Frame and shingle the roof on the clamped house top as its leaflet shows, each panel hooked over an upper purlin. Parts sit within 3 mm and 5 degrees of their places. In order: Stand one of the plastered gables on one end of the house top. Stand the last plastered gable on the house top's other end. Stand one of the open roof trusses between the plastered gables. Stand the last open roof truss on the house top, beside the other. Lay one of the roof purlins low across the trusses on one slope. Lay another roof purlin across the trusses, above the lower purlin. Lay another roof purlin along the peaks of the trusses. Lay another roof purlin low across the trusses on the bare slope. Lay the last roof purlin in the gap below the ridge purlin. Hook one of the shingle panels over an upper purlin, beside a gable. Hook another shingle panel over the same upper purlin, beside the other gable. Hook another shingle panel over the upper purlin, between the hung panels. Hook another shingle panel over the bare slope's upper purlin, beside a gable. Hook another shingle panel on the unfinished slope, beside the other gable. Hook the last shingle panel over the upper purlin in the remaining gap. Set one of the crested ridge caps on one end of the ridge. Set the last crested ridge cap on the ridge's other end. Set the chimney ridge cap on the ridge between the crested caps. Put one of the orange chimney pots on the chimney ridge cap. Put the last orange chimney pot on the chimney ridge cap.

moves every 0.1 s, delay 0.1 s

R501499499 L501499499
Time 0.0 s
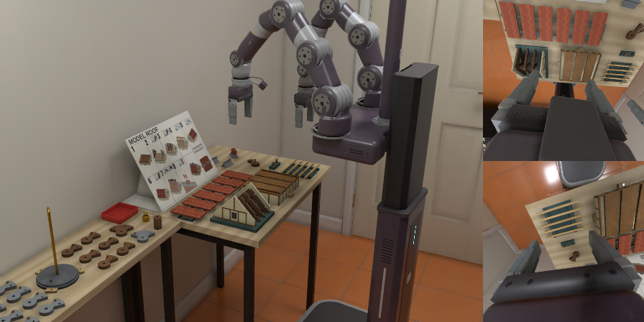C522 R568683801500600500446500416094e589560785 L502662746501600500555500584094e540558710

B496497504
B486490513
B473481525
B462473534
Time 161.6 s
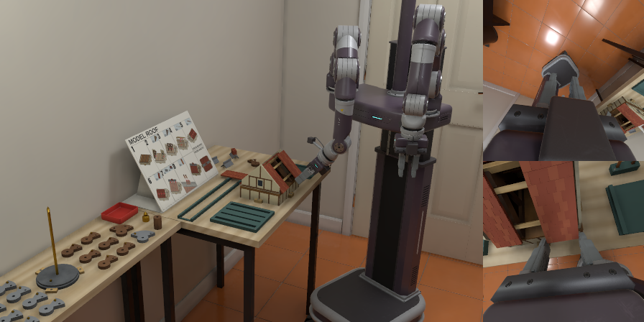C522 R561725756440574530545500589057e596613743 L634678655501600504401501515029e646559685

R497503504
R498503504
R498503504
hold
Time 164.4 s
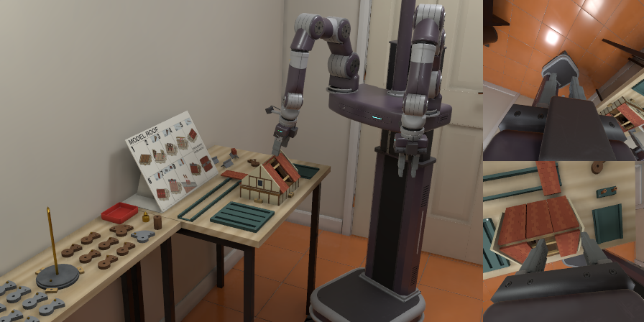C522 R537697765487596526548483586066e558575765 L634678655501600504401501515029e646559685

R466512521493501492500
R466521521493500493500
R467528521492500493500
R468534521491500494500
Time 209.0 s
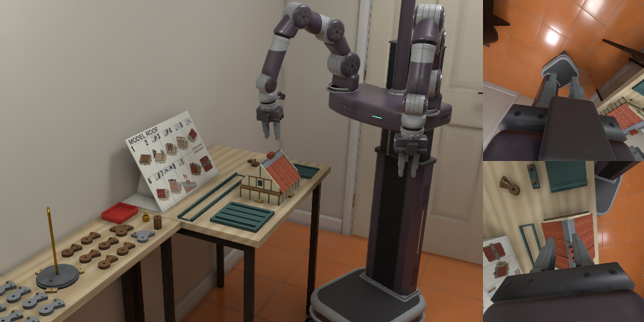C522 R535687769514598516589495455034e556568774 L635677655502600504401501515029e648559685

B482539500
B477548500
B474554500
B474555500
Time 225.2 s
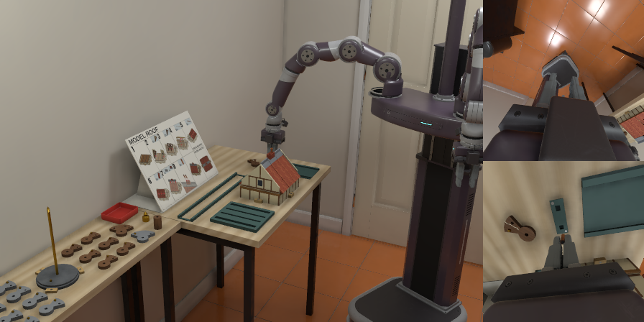C522 R536722809499600500590501456008e571605801 L673677636502600504401501515029e685559665

R495458465
R495459463499501499500
R495460460
R494462459
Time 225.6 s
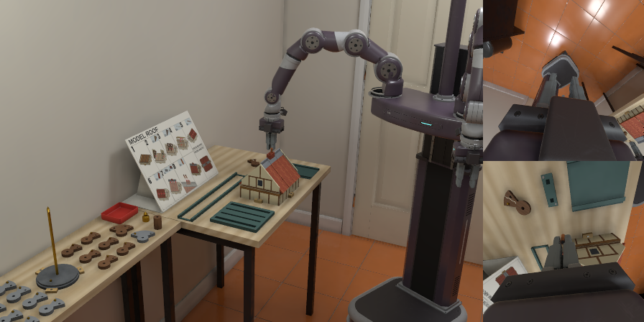C522 R533706794500600500589500455008e573591790 L673678636502600504401501515029e685559665

R495464458498500500500
R496465456
R496466455
R496469454499500500500
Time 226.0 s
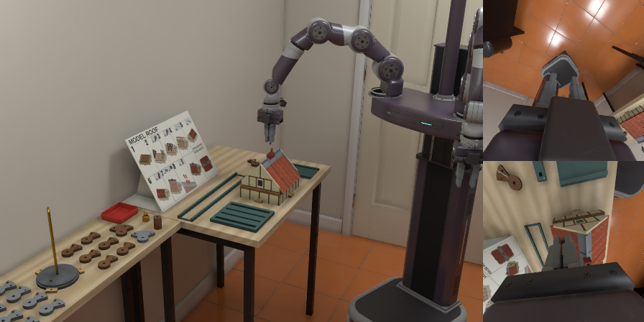C522 R531691776500600499589500455008e576581779 L673678636502600504401501515029e685559666

R496473452
R497482453
R499497457500500500500
R500510464
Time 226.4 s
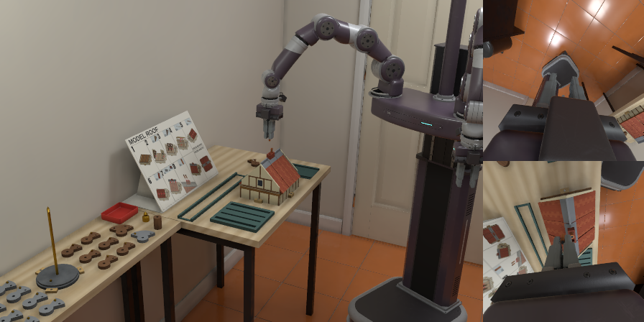C522 R530685757500600500589500455008e578578768 L673678636502600504401501516029e685559666

R501516477501500500500
R502515489
R502509497500500500500
hold
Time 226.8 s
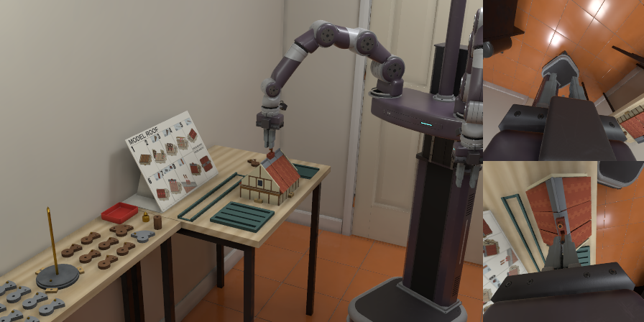C522 R530690750500600501589500455008e577583764 L673678636502600504401501516029e686559666

hold
hold
R501500501501500500500
R501502501505500501500
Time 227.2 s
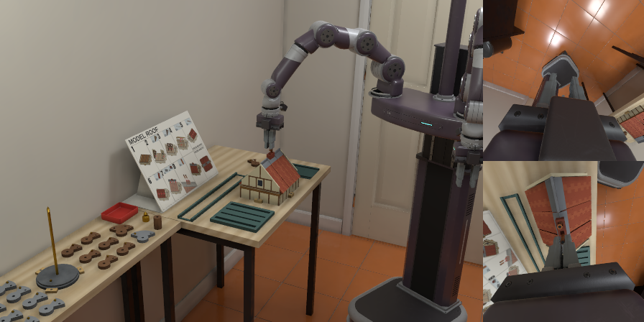C522 R530691751500600501589500455008e577583764 L673678636501600504401501515029e685559666

R501504502509500502500
R501504502511500503500
R501504501512500503500
R501503500511500503500
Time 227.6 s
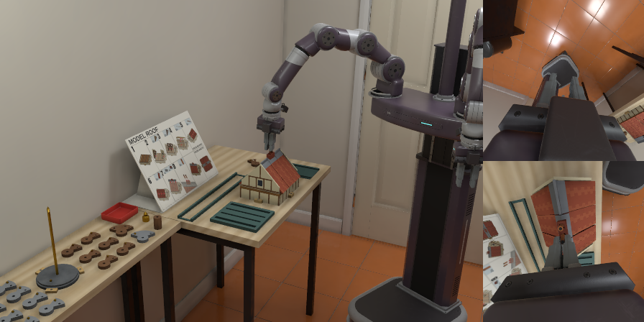C522 R530693751497599515589510455008e577585759 L673678636501600504401501515029e685559666

R502503499511500503500
R502503499509500503500
R501503500506500503500
R500503500
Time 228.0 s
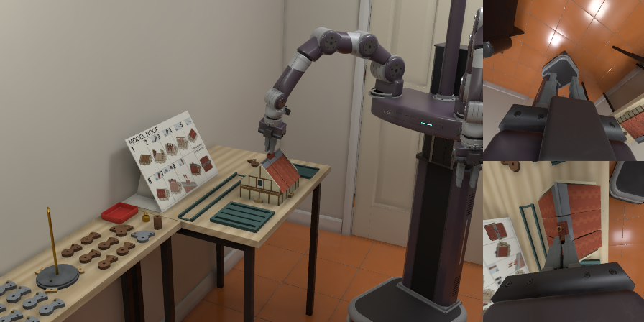C522 R530694751493596528588519457008e578588754 L673678635501600504401501516029e686559666

R501502499
R502500498499500500500
R502500498498500499500
R501500499496500498500
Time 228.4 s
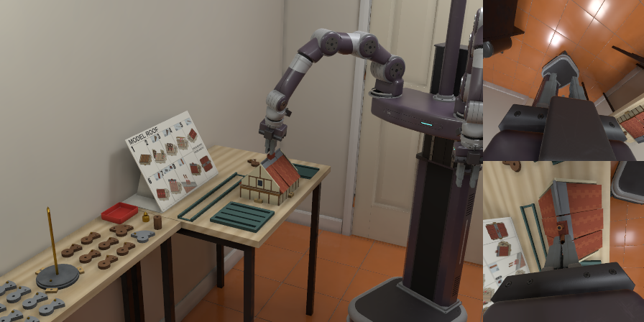C522 R531695750493596527588519457008e578589754 L673678636501600504401501515029e685559666

R500500501493500497500
R500500503489500497500
R500500503487500497500
R500500504487500496500
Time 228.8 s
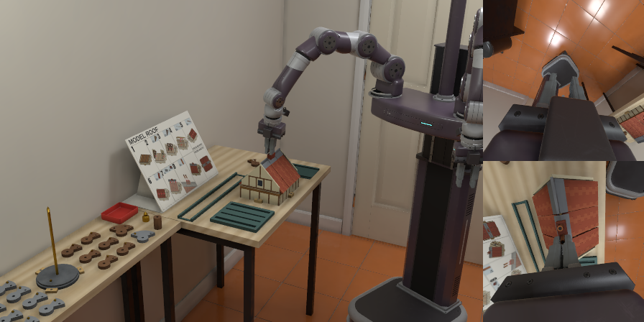C522 R530695750497599514589509455008e577587759 L673678636501600504401501515029e686559666

R500500503489500497500
R500501502492500498500
R500501502495500499500
hold
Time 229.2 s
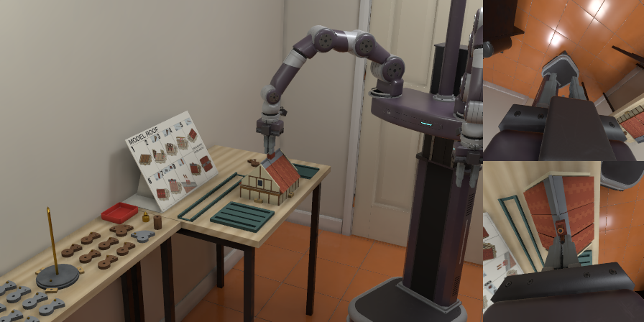C522 R530696751501600502589500455008e575587763 L673678636501600504401501515029e686559666

hold
hold
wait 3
R502500501
hold
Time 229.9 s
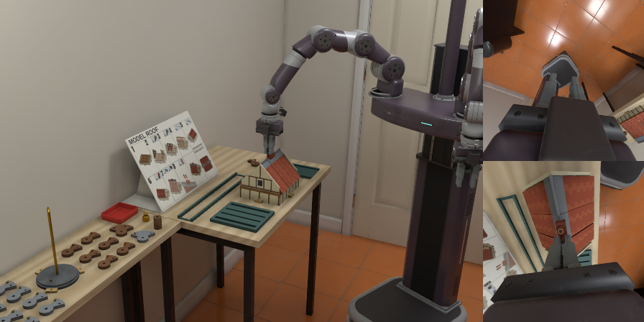C522 R530696751501600502589500455008e575587764 L673678636501600504401501515029e685559666

R501499501
hold
hold
hold
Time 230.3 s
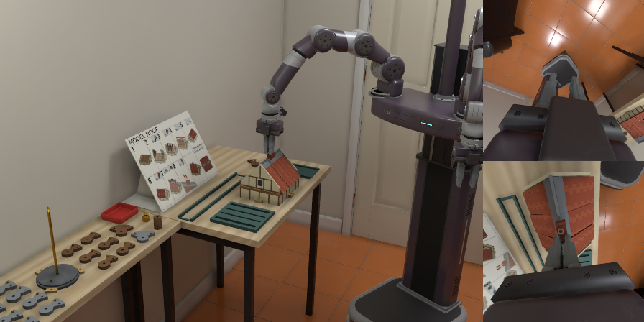C522 R530696751501600502589500455008e575587764 L673678636501600504401501515029e685559666

R500499499
R500499498
hold
hold
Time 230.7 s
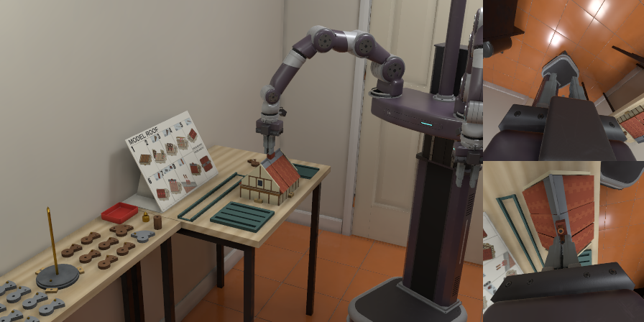C522 R530696751501600502589500455008e575588763 L673678636501600504401501515029e685559666

hold
R501500500500500499540
R501500500500500499540
R501499501500500500540
R501499501500500500540
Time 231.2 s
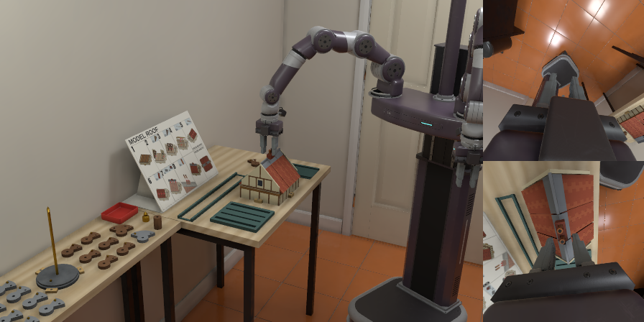C522 R530696750502600502589499455048e575588763 L673678636501600504401501515029e685559666

R501499501500500500535
hold
R501498500
R501497500
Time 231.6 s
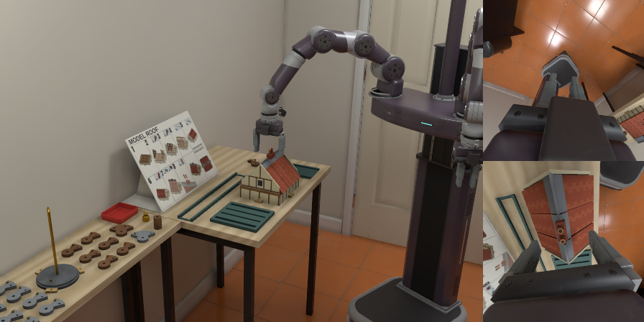C522 R530696751501600502589499455094e575588763 L673678636501600504401501515029e685559666

R502490500
R505479500499500501500
R514470498497500502500
R525466496495500502500
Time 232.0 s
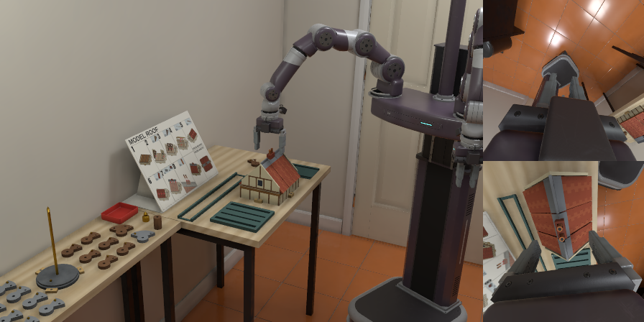C522 R531691750500600501589500455094e578581764 L673678636502600504401501515029e685559666

R535466494493500503500
R541467493492500503500e530457506 Le500500501
R543470493492500503500
R544471492492500503500
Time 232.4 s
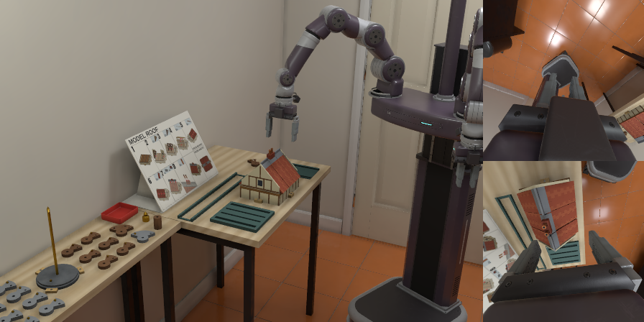C522 R546677748495599491589500455094e591563766 L673678636502600504401501515029e686559666

R540475493493500503500
R531480495495500502500
R520487497497500501500
R510494499
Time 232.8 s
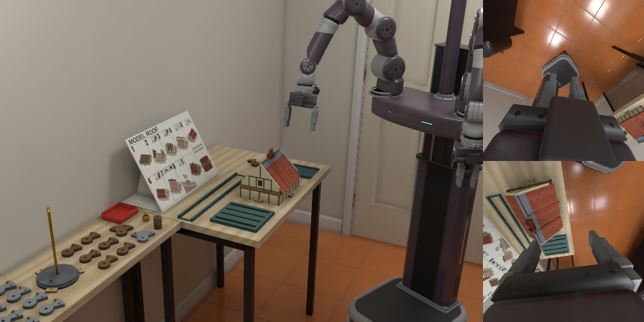C522 R560668745490598483589501454094e604554769 L673678636502600504401501515029e685560666

R503499500499500499500
R500500501
hold
hold
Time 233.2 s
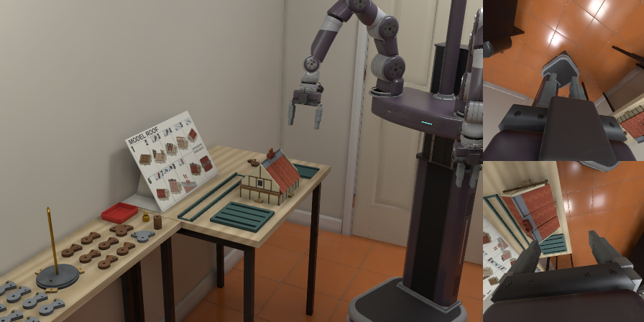C522 R561667745491598482589500454094e604554769 L673678635502600504401501515029e685560666

hold
hold
hold
hold
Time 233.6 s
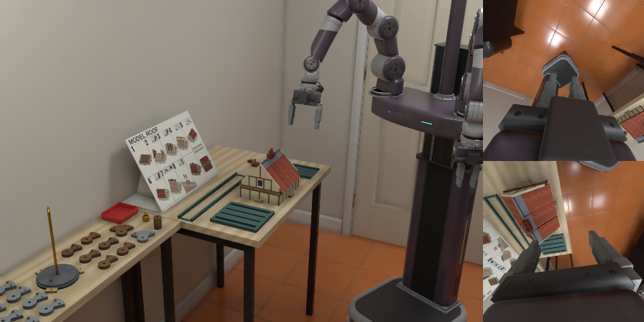C522 R561667745491598481589500454094e604554769 L673678636501600504401501515029e685560666

hold
hold
hold
hold
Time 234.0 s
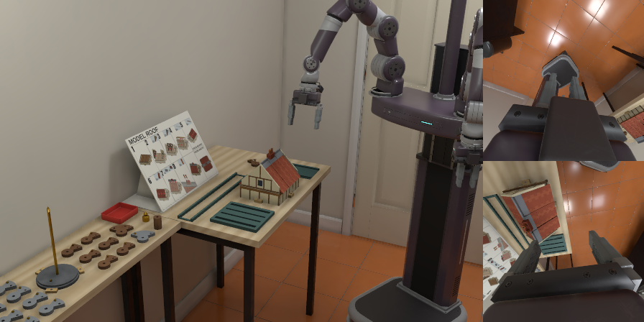C522 R561667745491598481589500454094e604554769 L673678636501600504401501515029e686560666

hold
hold
hold
hold
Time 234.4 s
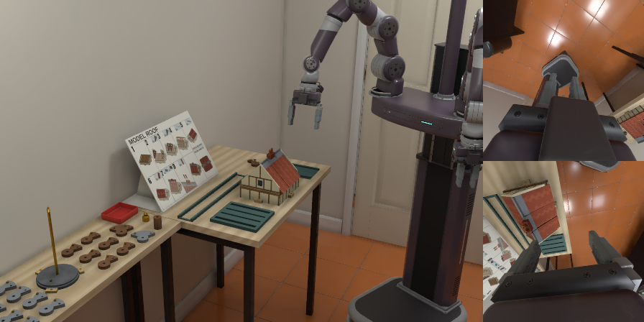C522 R561667745491598481589500454094e604554769 L673678636501600504401501515029e686560666

done
